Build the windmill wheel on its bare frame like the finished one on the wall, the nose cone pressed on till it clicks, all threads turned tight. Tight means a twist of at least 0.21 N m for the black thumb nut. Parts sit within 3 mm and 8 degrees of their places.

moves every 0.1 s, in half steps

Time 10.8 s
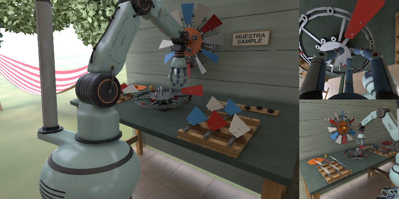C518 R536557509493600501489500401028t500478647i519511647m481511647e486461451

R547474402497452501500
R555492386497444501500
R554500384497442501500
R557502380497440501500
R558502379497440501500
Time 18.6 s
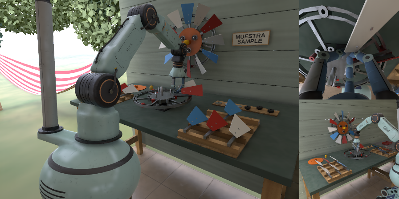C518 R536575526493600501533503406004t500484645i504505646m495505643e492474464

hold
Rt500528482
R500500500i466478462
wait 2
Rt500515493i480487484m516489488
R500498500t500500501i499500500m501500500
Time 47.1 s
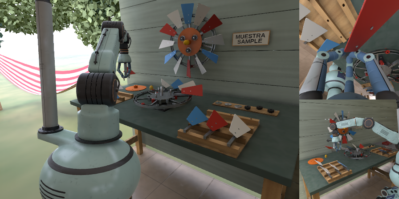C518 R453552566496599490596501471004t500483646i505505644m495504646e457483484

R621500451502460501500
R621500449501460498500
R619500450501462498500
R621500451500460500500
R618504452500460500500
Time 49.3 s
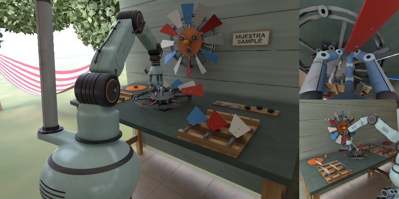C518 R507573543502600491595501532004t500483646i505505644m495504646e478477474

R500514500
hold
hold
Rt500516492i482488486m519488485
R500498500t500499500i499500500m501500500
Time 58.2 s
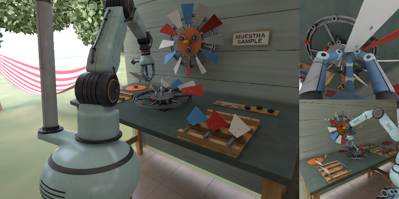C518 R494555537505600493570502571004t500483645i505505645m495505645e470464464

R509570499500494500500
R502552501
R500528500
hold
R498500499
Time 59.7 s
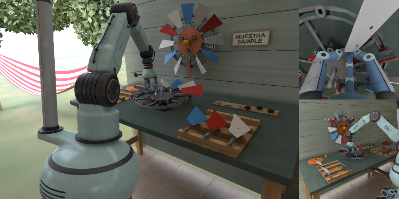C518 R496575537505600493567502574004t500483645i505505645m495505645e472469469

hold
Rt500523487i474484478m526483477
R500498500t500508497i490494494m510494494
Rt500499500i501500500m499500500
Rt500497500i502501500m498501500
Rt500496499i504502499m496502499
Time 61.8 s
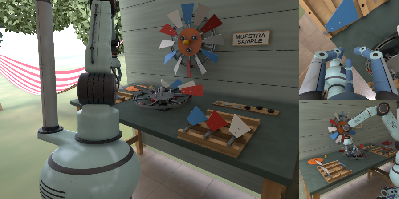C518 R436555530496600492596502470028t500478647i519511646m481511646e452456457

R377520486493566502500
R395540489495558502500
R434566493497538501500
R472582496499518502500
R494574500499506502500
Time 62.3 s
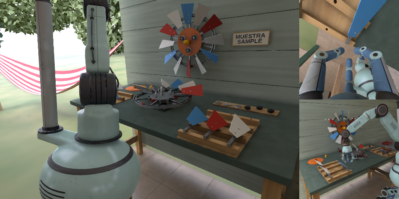C518 R414565528492599491575500434028t500478647i519511646m481511646e444461463

R499554502
R500528500
hold
hold
R502500501
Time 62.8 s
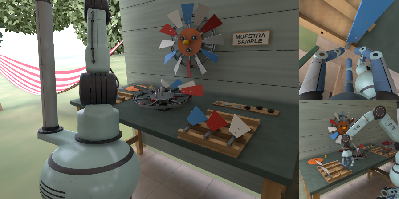C518 R413575528491599491574500433028t500478647i519511646m481511646e443464466

hold
hold
hold
R498522499
R497544501499500497500
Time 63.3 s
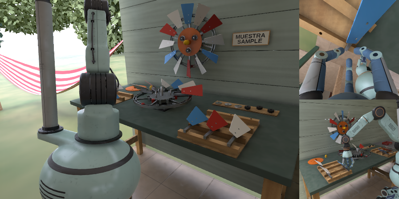C518 R413578527492599491574500433028t500478647i519511646m481511646e443464467

R500548504
R503540503t500506500i496497500m504498500
R502522501
R500508500t500506499m504498500
R501506498498498499500t500503500i496497500m504497500
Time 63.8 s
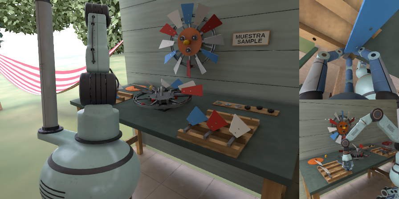C518 R413585528492599491574500433021t500482647i516509647m484510646e442468471

Rt500501500i496497500m504497500
R501506498498500499500i496497500m504497500
Ri495497500m504497500
Ri495497500m505497500
Ri499499500m505497500
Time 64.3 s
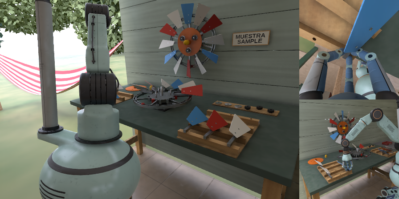C518 R413585528492599491575500433014t500482647i511507648m489507648e442468471

Ri500499499m506496499
Rm506496499
R501506498m507495499
Rt500508497i491494495m510493494
Rt500520489i476486484m524485481
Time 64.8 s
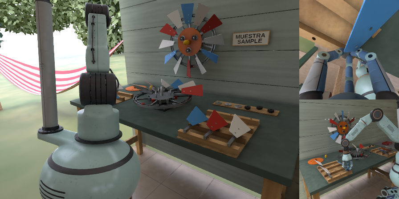C518 R413585528492599490575499433008t500482647i508506645m494505647e442468471

R500504500t500531481i467480471m534479466
R501492498t500533478i469480469m533478465
R501476498t500532479i469480469m533479465
R500464500
R500458500t500531480
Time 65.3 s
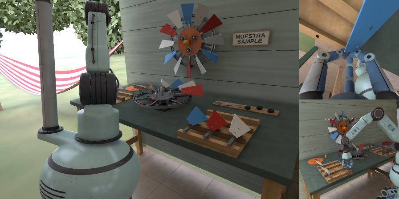C518 R414580528492599490575499434004t500484646i505505644m495505646e442466470

R500442500
R500430500
R500436500
R500452500
R500474500
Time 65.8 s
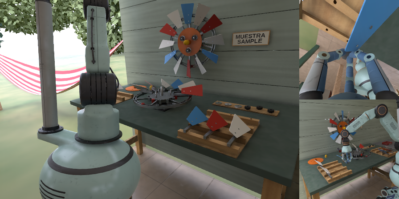C518 R414564528493599490575499433004t500484646i505505644m496505646e444461463

hold
hold
hold
hold
R502476501502486501500
R508454501504468501500
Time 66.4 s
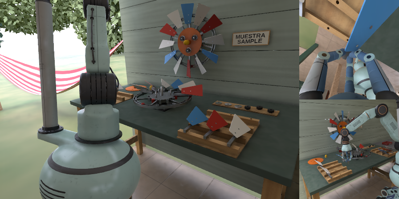C518 R414562528493599490577499436004t500484646i505505644m496505646e444460462

R532442499506442502500
R565448498507424503500
R597466498508416501500
R617488496508412501500
R625500497506412500500
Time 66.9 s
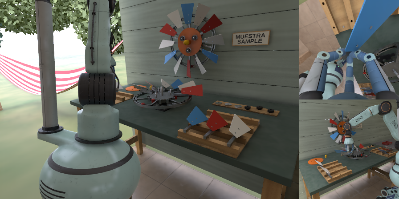C518 R437552527497600493600504508004t500484646i505505644m496505646e452455454

R624500499504414500500
R622500498504412500500
R623502497503414497500
R625500497503412497500
R624502499503412497500
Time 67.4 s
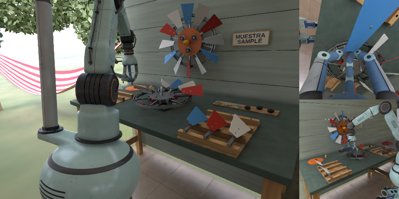C518 R471552527501600496562503578004t500484646i505505644m496505646e461453451

R620510498501416496500
R608522497500424496500
R568546500499450497500
R527568502501478498500
R506566502
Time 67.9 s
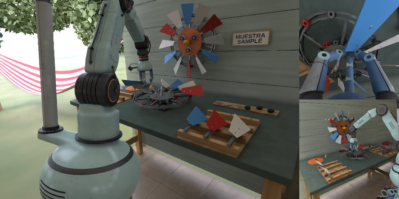C518 R490563526504600497521502598004t500484646i505505644m496505646e468457455

R498548499
R498524499
R498508499
hold
R500500500
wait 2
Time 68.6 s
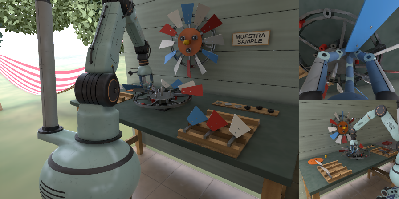C518 R490568526505600497521502598004t500484646i505505644m496505646e468459458

R500508500499500502500
R500518500
R500520500
R500518500
R500520500
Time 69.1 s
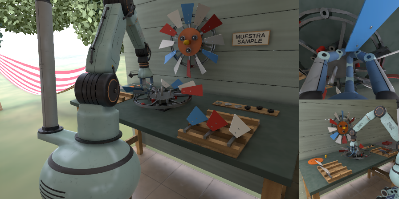C518 R490573526504600497521502598004t500484646i505505644m496505646e469460459

R500522500
R500514500
hold
hold
Rt500524486i475484478m526483476
Rt500509496i491494494m510493493
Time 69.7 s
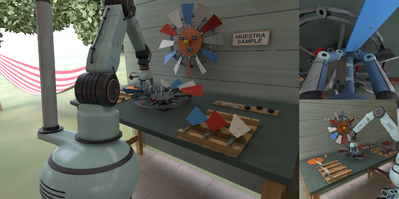C518 R490575527504600497521502598004t500483646i505505644m495505646e469461461

R500498500t500499500i501500500m499500500
Rt500497500i503501500m498501500
Rt500496500i504502500m496502500
R502498501t500492500i510505501m489505500
R504482500t500492500i510504502m488505500
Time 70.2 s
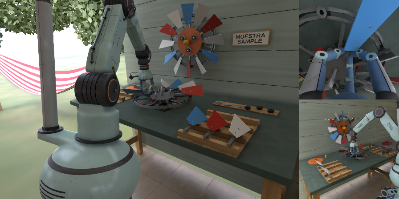C518 R490575527504600497521502598015t500478647i510508645m491508646e469461461

R505462498t500498500i509503502
R504434500t500503500
R495416502500504500500i503501500
R457428512499524502500
R416450524499546502500
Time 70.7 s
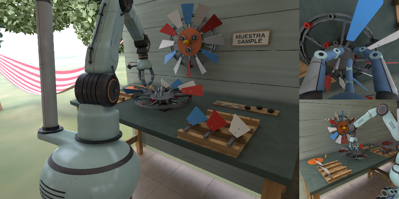C518 R487558527503600497528502596029t500477647i519511646m481512646e467456454

R386474532499560502500
R372492535499568502500
R369500537497572503500
R367502536497572503500
R365502535497574503500
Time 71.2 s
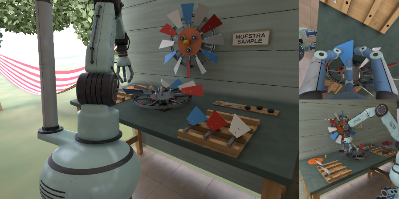C518 R453554537500600494579503561029t500477647i519511646m481512646e457459460

R368502534497572501500
R369502537497572501500
R367502536497572501500
R369502537497574501500
R367502536496574500500
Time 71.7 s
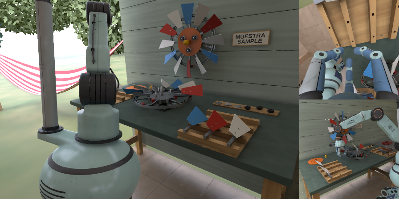C518 R421555546497600493600503504029t500477647i519511646m481512646e443468471

R366502538493574502500
R372504535494570500500
R379520532494566500500
R398542528496556500500
R435566519497536501500
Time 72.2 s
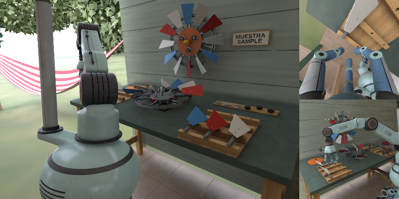C518 R384559556493599491579500439029t500477647i519511646m481512646e424488483

R473582509500516500500
R495574502502506501500
R500556500
R500528500
R500510500
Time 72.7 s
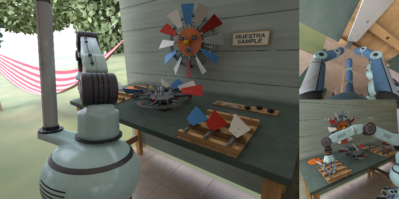C518 R380575557492599491574500433029t500477647i519511646m481512646e422494486

hold
hold
hold
hold
R501520503498500499500
R503540503
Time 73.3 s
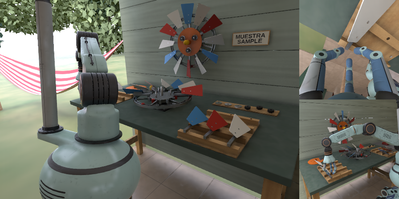C518 R380577557492599491574500433029t500477647i519511646m481512646e421495486

R504544506498500499500
R505538504t500505500i497498500m503497500
R504522501
R502510501t500505500i497498500m504498500
Rt500505500i497498500m504498500
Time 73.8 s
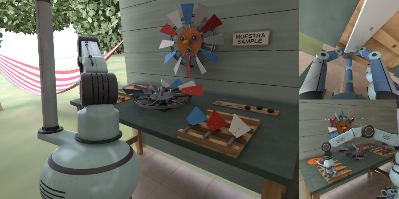C518 R381585558492599490574499433022t500481647i517510646m483509646e421500488

Rt500500499i497498500m504498500
R501504498t500499500i496498500m504498500
Ri496497500m504497500
Ri496497500m504497500
Ri496497500m504497500
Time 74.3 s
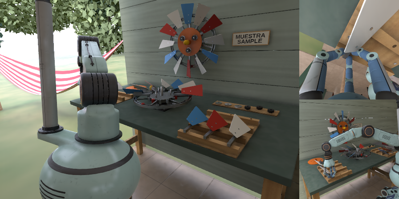C518 R381585558492599490574500433015t500481647i512508647m488507647e421499488

Ri496497500m505497500
Ri495497500m505497499
Ri500500499m506496499
Rt500502499i498498498m503498498
Rt500514494i485490489m516490489
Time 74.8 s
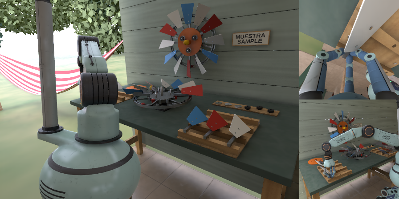C518 R381585558492599490574499433011t500480647i509506646m492506648e421499488

R500502500t500525486i472482477m528482475
R500490500t500532479i465479466m534479464
R500474500t500531480i467480467m533479466
R500462500i468480468
R500458500
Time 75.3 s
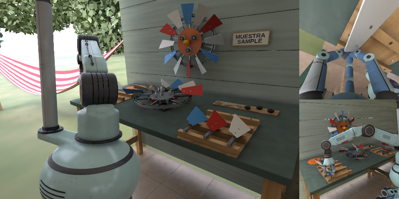C518 R381580558492599490574499433004t500483646i505505644m495505645e421498487

R500442500
R500430500
R501438498
R500452500
R500476500
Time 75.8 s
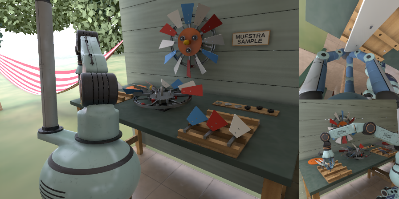C518 R381565558492599490574499433004t500483646i505505644m495505645e422493485

R498494499
hold
R500500500
hold
hold
hold
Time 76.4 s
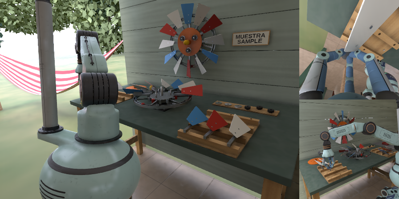C518 R381564558492599490574499433004t500483646i505505644m495505645e422493485

R503474499502478501500
R510448495506454502500
R540442483507434503500
R575452470508420501500
R605470460508418501500
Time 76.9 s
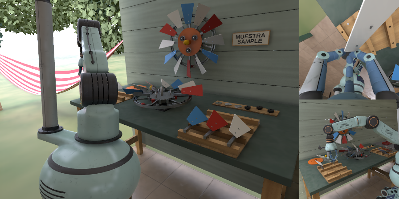C518 R393552553495600492598503482004t500483646i505505644m495505645e427482480

R620490453506422500500
R625498451506422500500
R625500451504424500500
R628500449503422499500
R625500451503424499500
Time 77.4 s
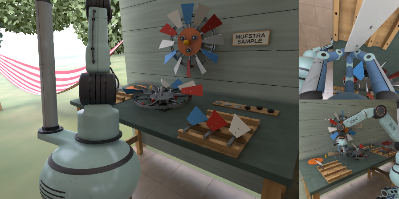C518 R427552539499600495585503552004t500483646i505505644m495505645e446462465

R625500451503424497500
R623500450501424496500
R625500451501422496500
R624500452501422496500
R627500451500422496500
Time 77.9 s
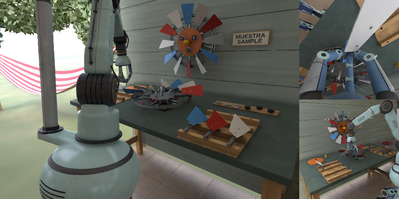C518 R462552526503600499529500596004t500483646i505505644m495505645e458452450

R627500451498424495500
R624504452498424495500
R617512454498428493500
R580542470498452495500
R540570485499476497500
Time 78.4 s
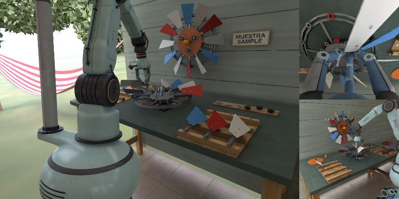C518 R488556515507600500474501596004t500483646i505505644m495505645e465450443

R513570499499490497500
R502554501
R498530499
hold
hold
hold
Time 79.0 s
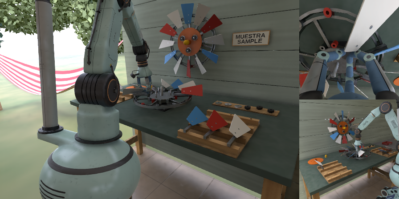C518 R490568514508600500469502595004t500483646i505505644m495505645e467453448

hold
R499510502
R499520502501500503500
R499520502
R500518500
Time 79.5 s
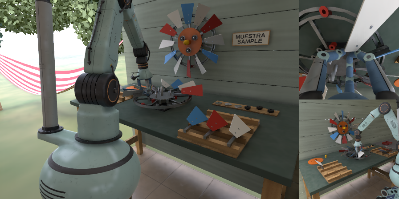C518 R490572515507600501469501595004t500483646i505505644m495505645e467454450

R500520500
R500522500
R500514500
hold
hold
Rt500523487i474484478m526483477
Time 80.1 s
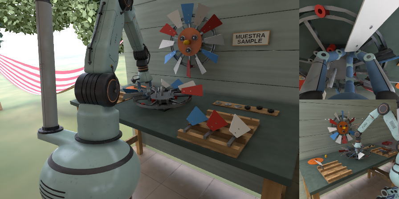C518 R490575515507600501469501595004t500483646i505505644m495505645e468455452

R500498500t500508497i490494494m510494494
Rt500499500i501500500m499500500
Rt500497500i502501500m498501500
Rt500496499i504502499m496502499
R500498500t500493500i510505501m489506500
